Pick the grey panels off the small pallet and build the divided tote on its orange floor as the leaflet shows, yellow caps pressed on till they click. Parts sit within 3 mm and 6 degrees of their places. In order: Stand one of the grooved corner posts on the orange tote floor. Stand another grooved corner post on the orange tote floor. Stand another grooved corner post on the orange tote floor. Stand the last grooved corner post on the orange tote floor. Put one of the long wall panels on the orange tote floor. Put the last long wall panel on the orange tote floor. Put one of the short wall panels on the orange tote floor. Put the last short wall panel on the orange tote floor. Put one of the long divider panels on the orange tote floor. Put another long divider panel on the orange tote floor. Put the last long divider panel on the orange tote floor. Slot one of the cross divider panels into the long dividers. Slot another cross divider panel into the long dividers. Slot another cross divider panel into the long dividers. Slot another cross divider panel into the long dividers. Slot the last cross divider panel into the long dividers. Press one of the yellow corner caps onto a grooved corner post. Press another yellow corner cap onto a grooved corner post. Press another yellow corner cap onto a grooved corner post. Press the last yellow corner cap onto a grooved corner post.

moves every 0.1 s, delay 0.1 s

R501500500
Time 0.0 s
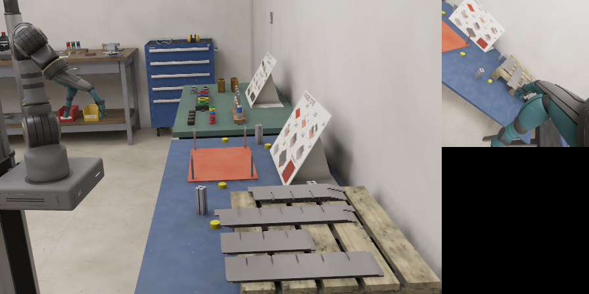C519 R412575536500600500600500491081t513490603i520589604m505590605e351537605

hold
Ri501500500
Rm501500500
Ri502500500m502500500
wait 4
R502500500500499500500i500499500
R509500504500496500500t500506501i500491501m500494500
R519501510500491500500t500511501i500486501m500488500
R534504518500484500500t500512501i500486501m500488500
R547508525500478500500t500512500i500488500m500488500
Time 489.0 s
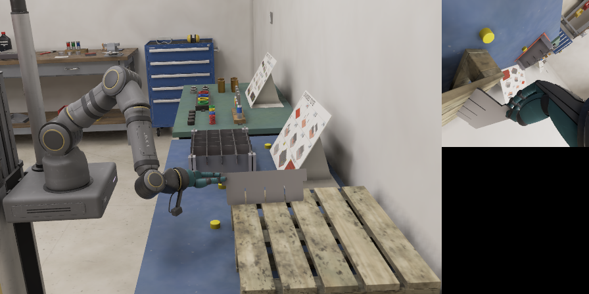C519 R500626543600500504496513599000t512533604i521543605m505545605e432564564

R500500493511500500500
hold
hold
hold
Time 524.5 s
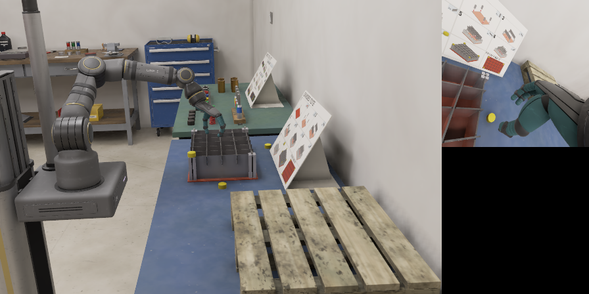C519 R493621637500600502586501449045t513510604i520568605m505568605e394562630

R519535470500450500500
R504545474501451499500
R494547481501455498500e541475432
R491543487501461498500
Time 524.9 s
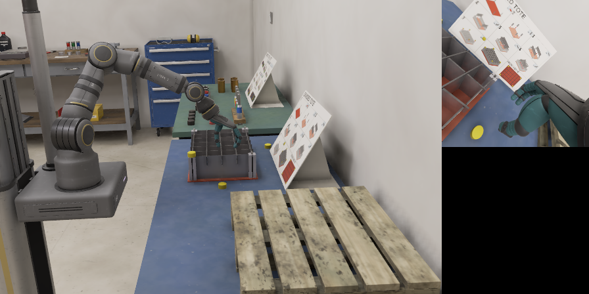C519 R502631627497600500600503503045t513510604i520568605m505568605e408549613

R492535492500470498500
R494527495500478499500
R497517498501487499500
R499508499501493500500
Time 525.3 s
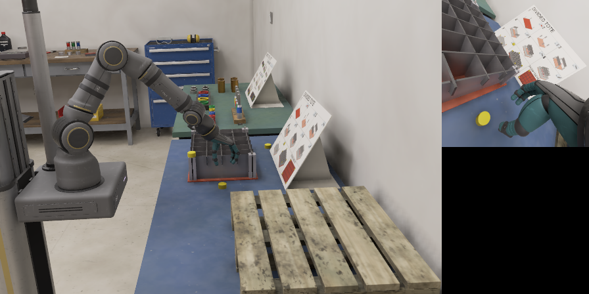C519 R500644623499600499592501539045t513510604i520568605m505568605e420546595

hold
hold
R500500500
hold
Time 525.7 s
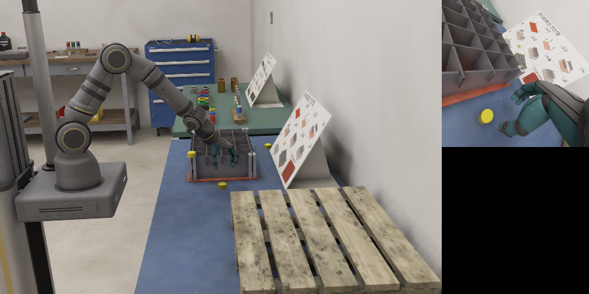C519 R499646623500600500589501545045t513510604i520568605m505568605e423547591

R499503501
R498511502
R497521505
R496529506
R495533507
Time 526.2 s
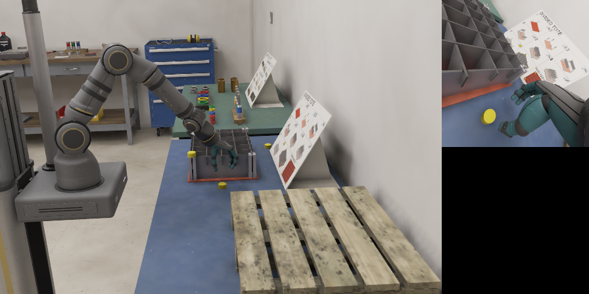C519 R499649624500600500589501545045t513510604i520568605m505568605e424548590

R496533505501500499500
R498531503
R499527501
R500521501
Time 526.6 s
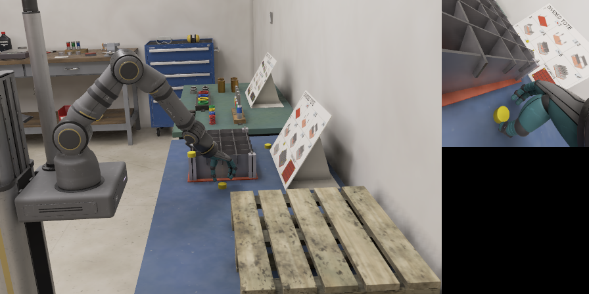C519 R498660626500600500589500545045t513510604i520568605m505568605e433553584

R500513500
hold
hold
Rt500505500i500495500m500496500
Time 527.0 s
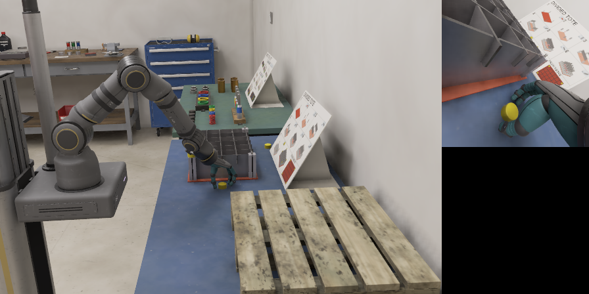C519 R498665626500600501589500545045t513510604i520568605m505568605e437557581

Rt500511500i500490500m500490500
Rt500512500i500488500m500488500
Rt500511500i499489500m500489500
Rt500502500i499499500m500499500
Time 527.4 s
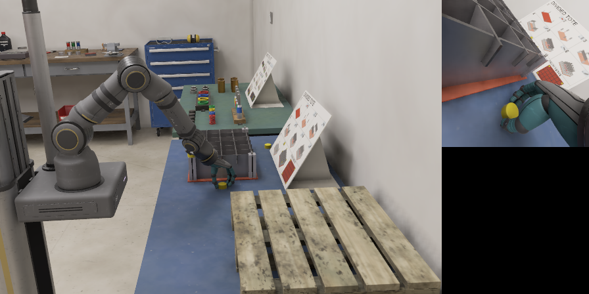C519 R498665626500600501589499545029t513518604i521560605m505560605e437558581

Rt500506498i499499499m500499499
Rt501512497i499497499m500497498
Rt501512497i499495499
Rt501512497i499492498m500493498
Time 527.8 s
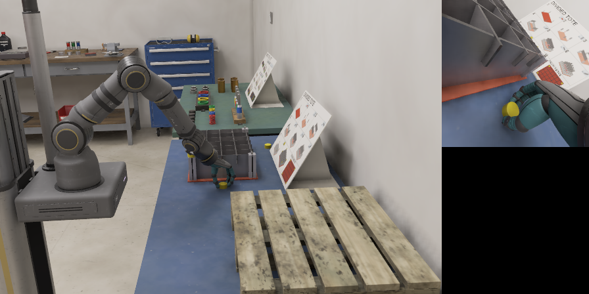C519 R498666626500600501589499545024t513522604i520559605m505558605e437558581

hold
hold
R500489499
R500478499
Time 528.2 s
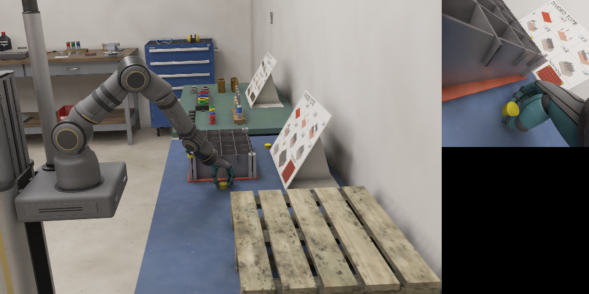C519 R498666626500600501589499545023t513522604i520558605m505557605e437558581

R502462500
R506451501
R520443506
R536441511
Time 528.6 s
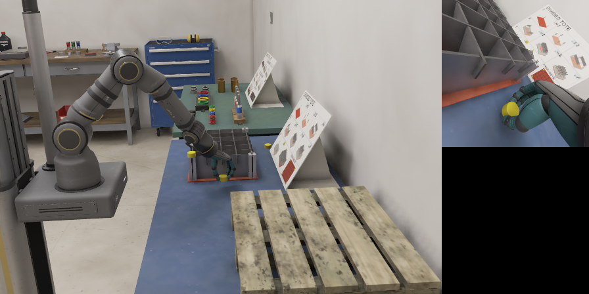C519 R499654626500600500589500545023t513522604i520558605m505557605e427549590

R550444516
R559450519
R563457524
R560465530
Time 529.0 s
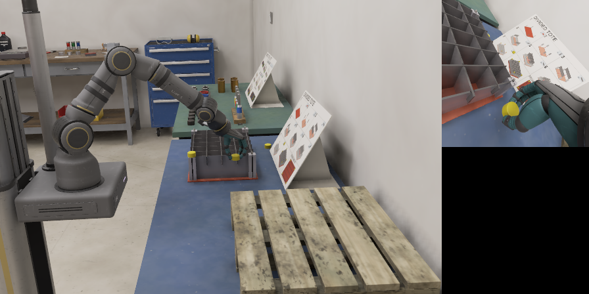C519 R512638631500600501589500545023t513522604i520558605m505557605e425551600

R540482536
R518500538
R501514530
R494519518
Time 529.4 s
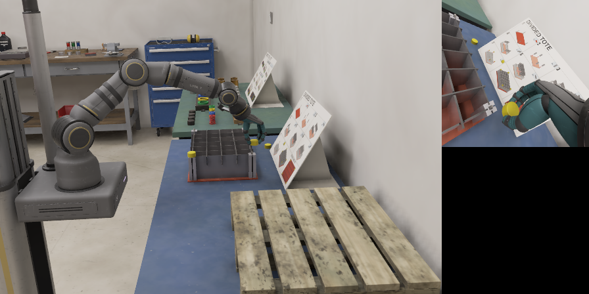C519 R527631641500600500589500545023t513522604i520558605m505557605e432563608

R494515507
hold
Rt499512497i500493499
hold
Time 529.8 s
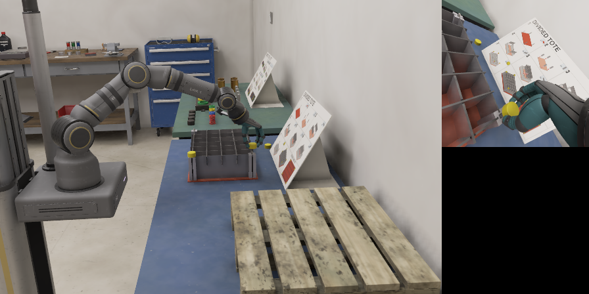C519 R525636646500600500589500545023t513522604i520558605m505557605e432565610

hold
hold
R500503499500500501500
R499507498
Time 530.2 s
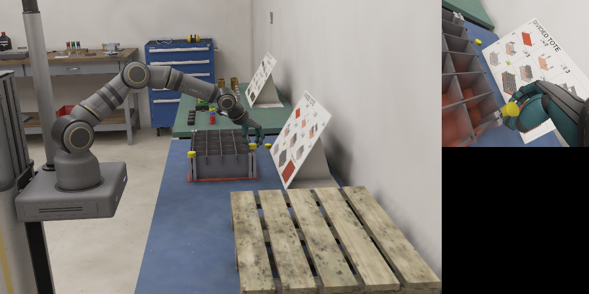C519 R525636646500600501589499545023t512522604i521557605m505557605e431565610

R499509498500500502500
R499509498t502512497
R499507499
R500506499
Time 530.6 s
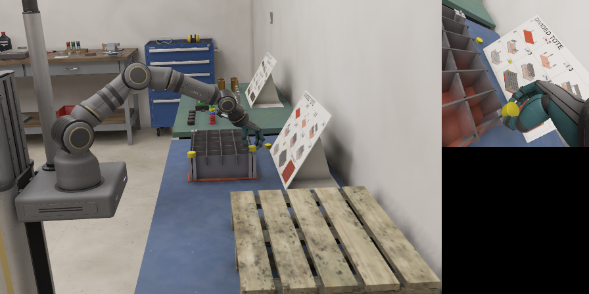C519 R525638646499600501589501545023t512522604i521557605m505557605e432566610

R500504499
hold
hold
hold
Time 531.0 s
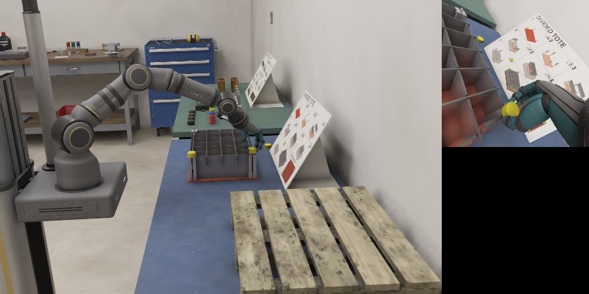C519 R525640646498600501589501545023t512522604i521557605m505557605e433566610

R500502499t502515496i498492498m500493498
R500505499t503523492i498488497m500489496
R500507499t503525491i498487496m500488495
R500508499t503526491i498486496m500487495
R500509499
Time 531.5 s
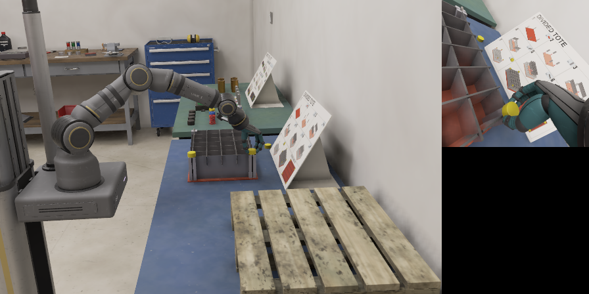C519 R525641646499600501589501545022t513522604i521556605m505557605e433567610

R500510499t503526490
R500510499
R500509499
R500506499
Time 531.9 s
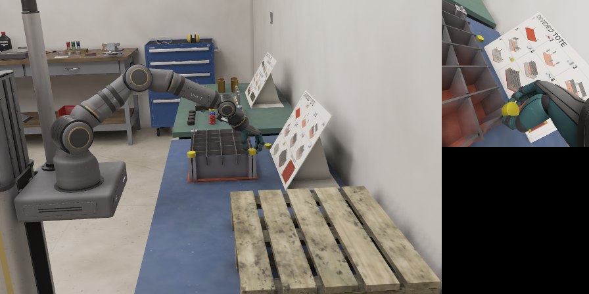C519 R525642646499600501589500545022t513522604i521556605m506556604e433567610

R500502499
R500499499
R500497499
hold
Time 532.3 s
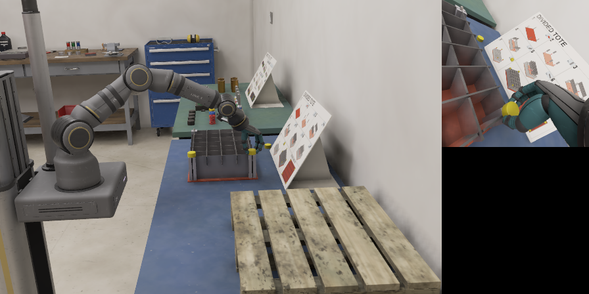C519 R525641646499600501589501545022t513522604i521556605m506556605e433567610

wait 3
R500498499
R500497499
hold
hold
Rt501514496i498493498m499494498
Rt500501500i500499500m500499500
Rt500499500i500501500m500501500
Rt500499500i500502500m501502500
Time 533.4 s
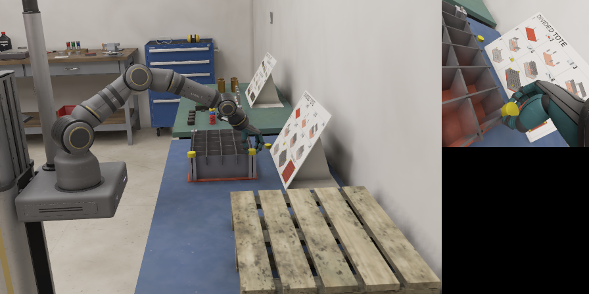C519 R525641646499600501589501545023t513521604i521556605m505557605e433566610

Rt500499500i500502500m500502500
Rt500498500i500502500m500503500
Rt500492500i500508500m500508500
Ri499508500
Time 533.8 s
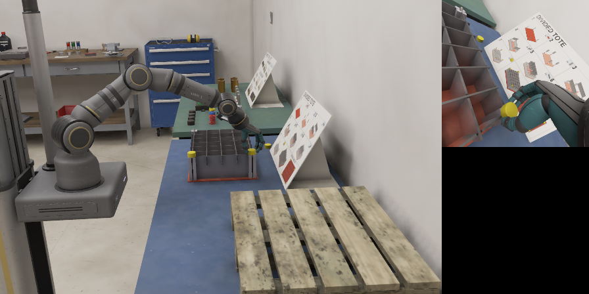C519 R525641646499600501589501545029t513518605i521559606m506560605e433566610

Rt500495500m500505500
hold
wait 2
R500496499
R500490499
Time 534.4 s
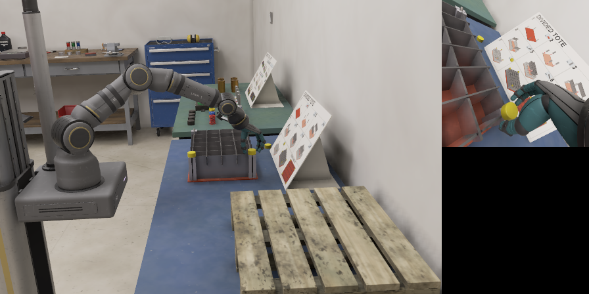C519 R525641646498600501589501545042t513512605i520567606m506566605e433566610

R500482499
R500475499
R500472499
R500475499
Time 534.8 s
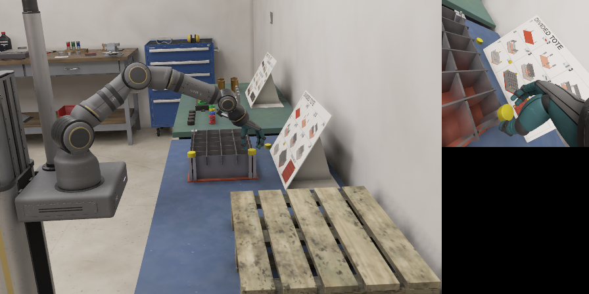C519 R525636646498600501589501545042t513512605i520567606m506566605e432565610

R500482499
hold
R500495499
hold
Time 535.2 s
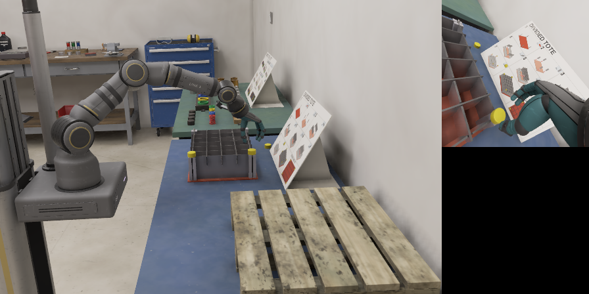C519 R525630646498600501589501545042t513512605i520567606m506566605e431563609

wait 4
R500500499
hold
hold
R500500500 B500503500
B500511500
B500523500
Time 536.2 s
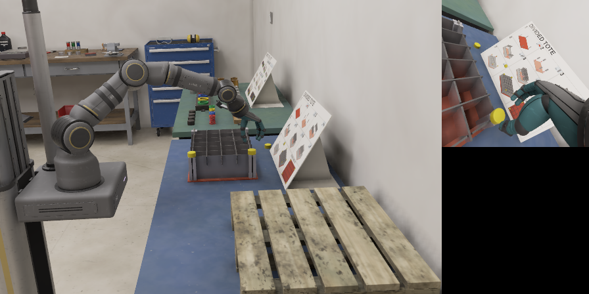C519 R525630646498600501589501545042t513512605i520567606m506566605e431563610

B500535500
B500545500
B500554500
R500500500 B500561500
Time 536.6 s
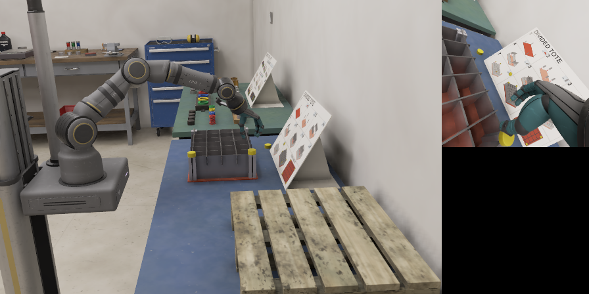C519 R524630662498600501589501545042t513512605i520567606m506566605e429563629

B500566500
B500568500
B501567500
B501564500
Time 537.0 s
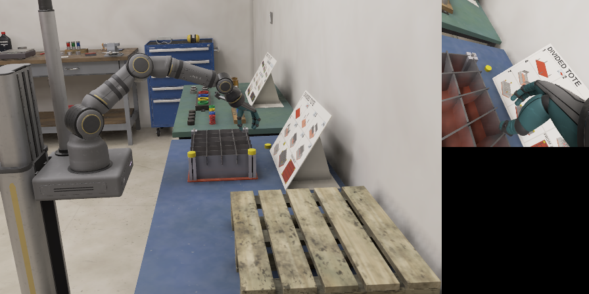C519 R522630686498600501589501545042t513512605i520567606m506566605e428563650

B500559500
B500552500
B500543500
B500532500
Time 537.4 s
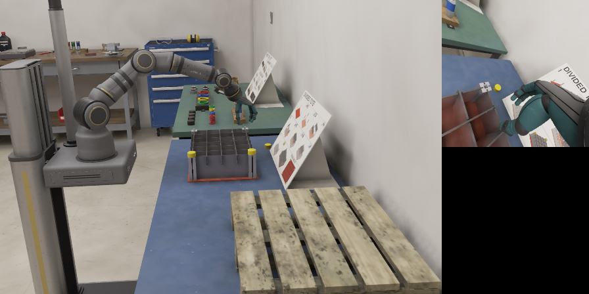C519 R521630712498600500589501545042t513512605i520567606m506566605e427563675

B500520500
hold
hold
hold
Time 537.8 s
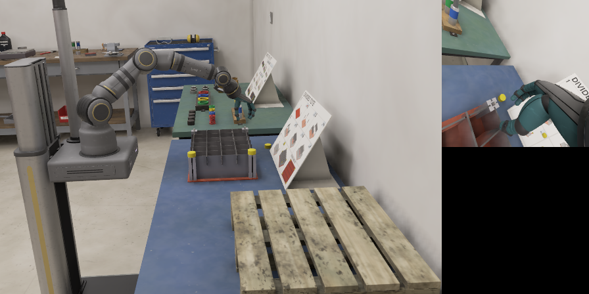C519 R520630721498600500589501545042t513512605i520567606m506566605e426563684

hold
R499500502
R496499506500499500500t500498500i500502500m500502500
R491498515500497500500
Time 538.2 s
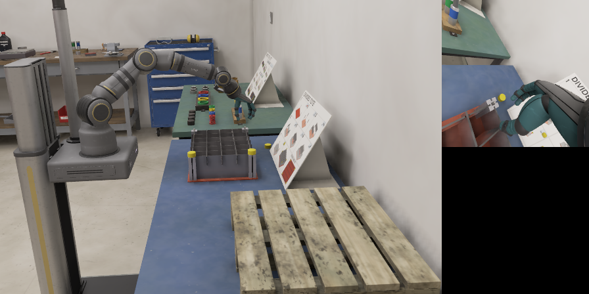C519 R520630721498600500589501545042t513512605i520567606m506566605e426563684

R484496529500495500500
R477496541500494499500
R471498551500493499500
R467502557500492499500
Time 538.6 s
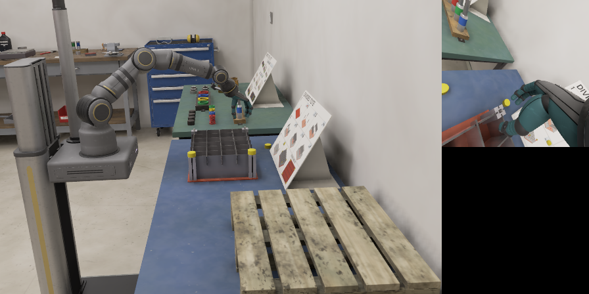C519 R516629728499600500587501549046t513510605i520569606m506568605e424563687

R467512559500491500500
R468522556500491500500
R474533545500492500500
R481540532500493499500
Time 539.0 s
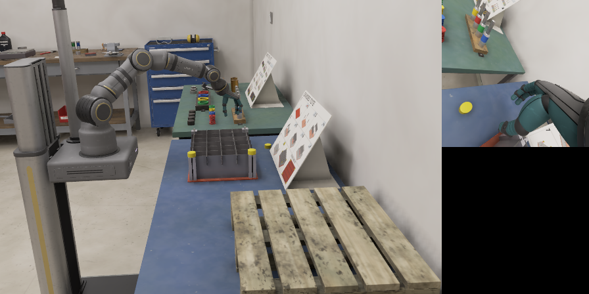C519 R506632747499600500582501557046t513510605i520569606m506568605e420565693

R489537519
R495530510501497499500
R498518504501498500500
hold
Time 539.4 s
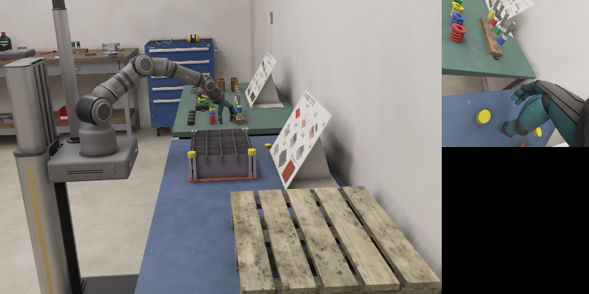C519 R501644756500600500579500561046t513510605i520569606m506568605e420570697

hold
hold
hold
R498508501
R497517503
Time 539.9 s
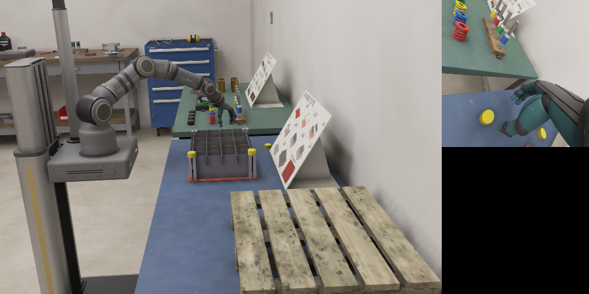C519 R501646756500600500578500562046t513510605i520569606m506568605e421572697

R495527505
R495532505
R496534504
R498532502
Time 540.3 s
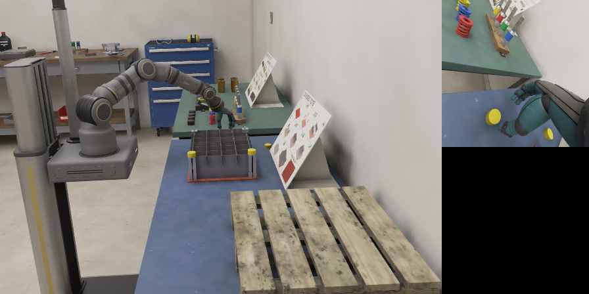C519 R499653758500600500578500562046t513510605i520569606m506568605e421575699

R499529501
R500524500
R500516499
hold
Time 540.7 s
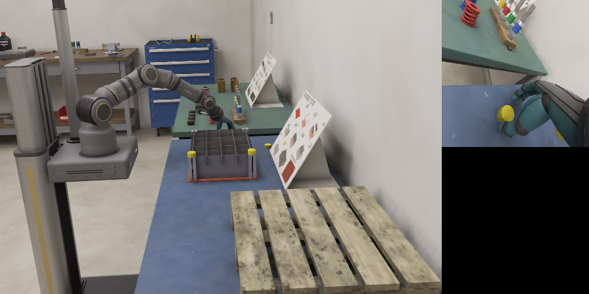C519 R499663759500600500578500562046t513510605i520569606m506568605e423580700

hold
Rt500503500i500497500m500497500
Rt500509500i500492500m500492500
Rt500512500i500488500m500488500
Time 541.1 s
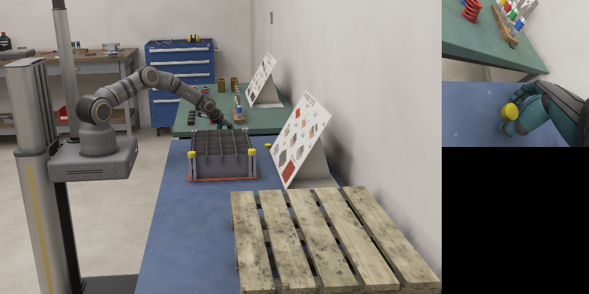C519 R499665759500600500578500562045t513510605i520568606m506568605e424581700

Rt500512500i500487500m500488500
Rt500502499i499498499m500499499
Rt500506499i499498499m499498499
Rt501512497i499497499m499496498
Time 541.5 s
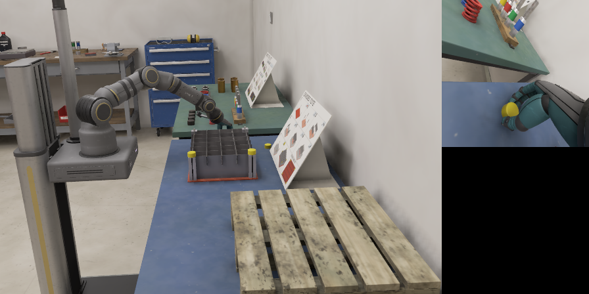C519 R499665759500600500578500562026t513519605i520558605m506558605e424581700

Rt501513497i499494499m500493498
Rt501512497i499493499m500492498
Ri499492498
Rt500512497
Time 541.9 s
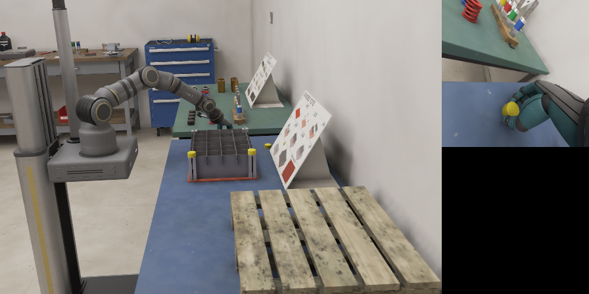C519 R499666759500600500578500562023t513522604i520557605m505558605e424581700

Rt500508498i500495499m500495498
Ri500496499
Rt500509498
Rm500495499
